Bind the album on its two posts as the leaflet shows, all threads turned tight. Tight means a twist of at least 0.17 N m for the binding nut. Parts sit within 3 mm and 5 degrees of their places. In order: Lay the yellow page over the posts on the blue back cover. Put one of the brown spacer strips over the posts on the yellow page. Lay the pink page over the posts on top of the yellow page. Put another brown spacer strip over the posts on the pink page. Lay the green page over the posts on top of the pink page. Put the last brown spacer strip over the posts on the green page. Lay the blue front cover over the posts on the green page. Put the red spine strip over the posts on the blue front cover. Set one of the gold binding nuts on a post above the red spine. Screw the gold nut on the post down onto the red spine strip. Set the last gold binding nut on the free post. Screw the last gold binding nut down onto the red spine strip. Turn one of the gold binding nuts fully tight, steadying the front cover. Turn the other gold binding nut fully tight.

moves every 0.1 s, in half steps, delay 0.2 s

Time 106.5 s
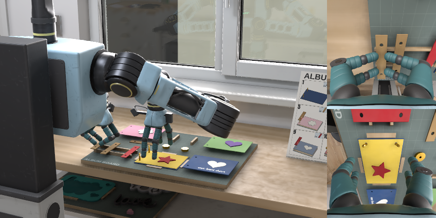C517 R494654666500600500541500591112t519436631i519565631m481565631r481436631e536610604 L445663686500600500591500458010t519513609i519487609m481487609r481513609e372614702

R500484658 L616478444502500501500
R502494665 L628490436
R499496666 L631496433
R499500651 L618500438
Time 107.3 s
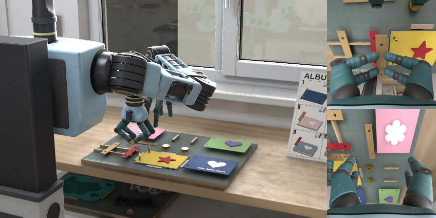C517 R495647710499600498541502591112t519436631i519565631m481565631r481436631e519602641 L479657670498600501591502458010t519513609i519487609m481487609r481513609e407610690

R499520513 L506520496
R498512504 L501512498
L498506499
L496504498
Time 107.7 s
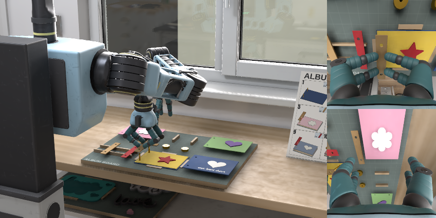C517 R495651716500600499541501591112t519436631i519565631m481565631r481436631e516602643 L483661668499600501591501459010t519513609i519487609m481487609r481513609e409610688

hold
hold
hold
L499500502500502500500
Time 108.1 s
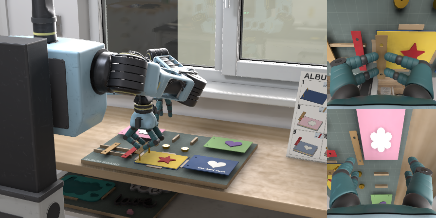C517 R495651716500600500541500591112t519436631i519565631m481565631r481436631e516603643 L482662668500600501591501459010t519513609i519487609m481487609r481513609e409611688

L498502504
L498504504497502501500
L497504501
L497506501
L498506499e500510496
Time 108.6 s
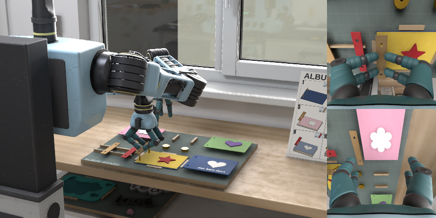C517 R495651716500600500541500591112t519436631i519565631m481565631r481436631e516603643 L483663669499600500591501458010t519513609i519487609m481487609r481513609e409611688

L497506501
L497504503
L496504500
L495504496
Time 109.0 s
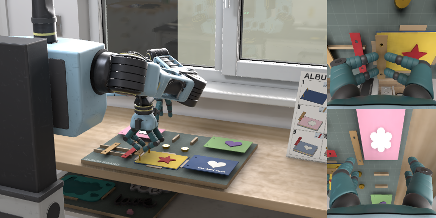C517 R495652716500600500541500591112t519436631i519565631m481565631r481436631e516603643 L483664669499600500591501458010t519513609i519487609m481487609r481513609e409612688

L499504493
L502504494
L501502498
L497504501
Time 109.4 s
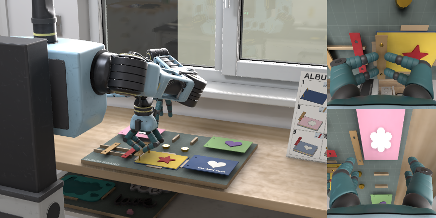C517 R495651716500600500541500591112t519436631i519565631m481565631r481436631e516603643 L482664669499600500591501458010t519513609i519487609m481487609r481513609e409612687

L496506500
L496510500
L498514499
L498518499
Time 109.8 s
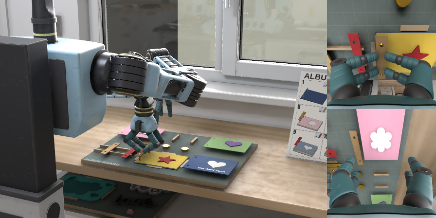C517 R495651716500600500541500591112t519436631i519565631m481565631r481436631e516603643 L483665669499600500591501458010t519513609i519487609m481487609r481513609e409613687

L498518499
L498516499
L498510499
hold
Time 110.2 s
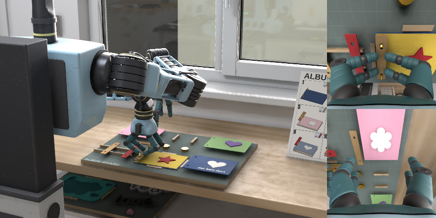C517 R495651716500600500541500591112t519436631i519565631m481565631r481436631e516603643 L483668669499600500591501458010t519513609i519487609m481487609r481513609e409613687

hold
L496500498
hold
hold
Lt500499499i500503498m500503498r500498499
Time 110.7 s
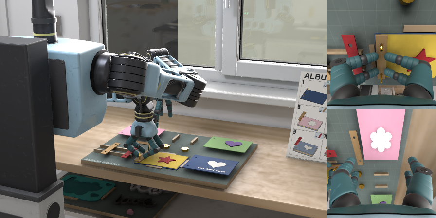C517 R495651716500600500541500591112t519436631i519565631m481565631r481436631e516603643 L482669669499600500591501458010t519513609i519487609m481487609r481513609e408614687

L498498499t500499500i500499500m500499500r500499500
Lt500502500i500498500m500498500r500502500
Lt500505500i500495500m500495500r500505500
Lt500510500i500491500m500491500r500509500
Lt500508500
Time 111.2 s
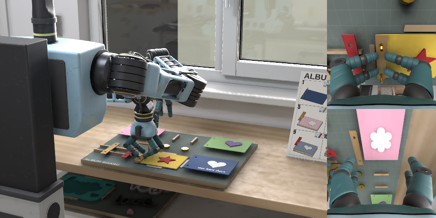C517 R495651716500600500541500591112t519436631i519565631m481565631r481436631e516603643 L482669669499600500591501458011t519513609i519486609m481486609r481513609e408614687

Li500495500
hold
hold
hold
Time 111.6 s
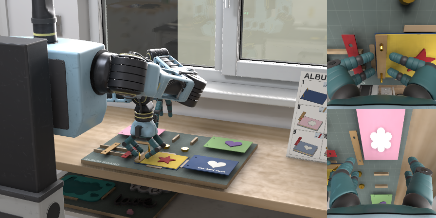C517 R495651716500600500541500591112t519436631i519565631m481565631r481436631e516603643 L482669669499600500591501458028t519522609i519478610m481478609r481522609e408614687

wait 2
L498486499
L498466499
L493434501
L482404506
R488500502 L456402519501500498500e470464546
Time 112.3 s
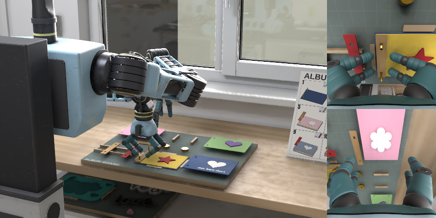C517 R495652716500600500541500591112t519436631i519565631m481565631r481436631e516603643 L483666669499600500591501458028t519522609i519478610m481478609r481522609e409612688

R470502509 L416428537e430472564
R446506521 L380460555
R421508535 L358484563
R411512537 L363496561
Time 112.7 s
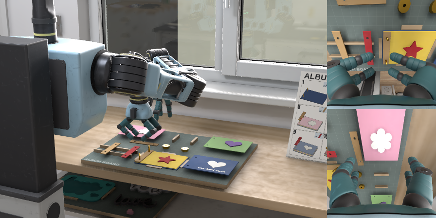C517 R493652717500600500541500591112t519436631i519565631m481565631r481436631e514603645 L475653673501600501591500458028t519522609i519478610m481478609r481522609e399608697

R417516533 L383504549
R438522524 L415514534
R462528513 L449524520
R482526506 L475526509
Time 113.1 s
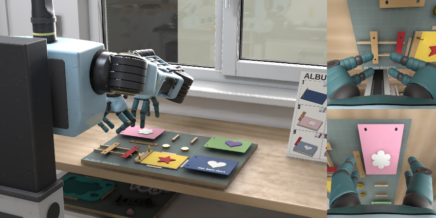C517 R480654723500600500541500591112t519436631i519565631m481565631r481436631e503602651 L454652682501600501591499458028t519522609i519478610m481478609r481522609e380608704

L490520503499500502500
R499508497 L496510500
R499502497
hold
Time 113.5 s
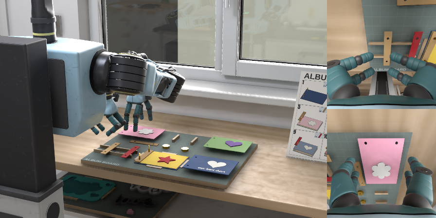C517 R476658725500600500541500591112t519436631i519565631m481565631r481436631e501603652 L450656684500600500591500458028t519522609i519478610m481478609r481522609e376609704

R501500498
hold
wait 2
R499510497500502500500
R496522498
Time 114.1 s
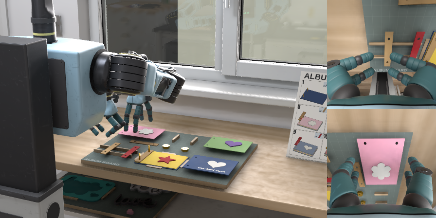C517 R476658725500600500541500591112t519436631i519565631m481565631r481436631e501603652 L449656684500600500591500458028t519522609i519478610m481478609r481522609e376609704

R496530498
R496528498
R499522497
R499516497
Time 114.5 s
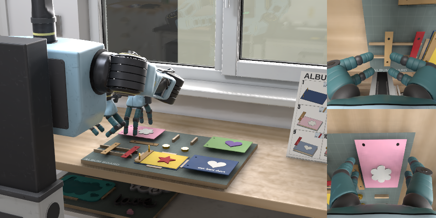C517 R476663725500600500542500591112t519436631i519565631m481565631r481436631e500604652 L449656684500600500591500458028t519522609i519478610m481478609r481522609e376609704

hold
R499504497
hold
hold
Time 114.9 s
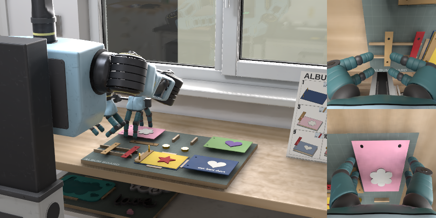C517 R476665725500600500542500591112t519436631i519565631m481565631r481436631e499605652 L449656684500600500591500458028t519522609i519478610m481478609r481522609e376609704

hold
Rt500505500i500495500m500495500r500504500
hold
Rt500505500i500495500r500504500
Rt500505500i500495500m500496500r500504500
Rt500499500i500501500m500495500r500504500
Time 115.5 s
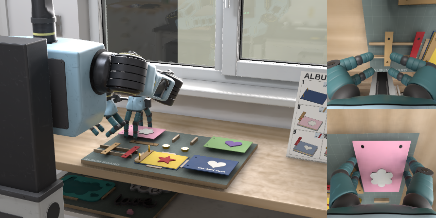C517 R476665725500600500542500591104t519440631i519561631m481561631r481439631e499605652 L449656684500600500591500458028t519522609i519478610m481478609r481522609e376609704

Rt500502501i500496501m500497501r500502501
Rt500506501i500490502m500491502r500508502
hold
Rt500506501i500491502r500509502
